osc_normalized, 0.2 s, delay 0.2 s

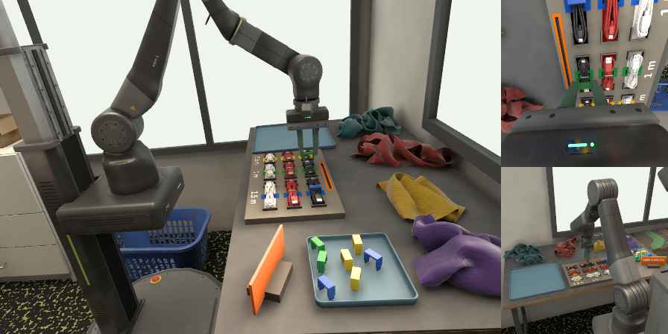R 586 16 77, 0 0 -100, -100 -1 0, 28. Base. Camera 510 -841 433, -10 90 -41, 99 6 -11

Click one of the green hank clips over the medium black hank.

[0.000, -0.001, -0.018, 0.000, 0.000, 0.000, 1.00, 0.000, 0.000, 0.000]
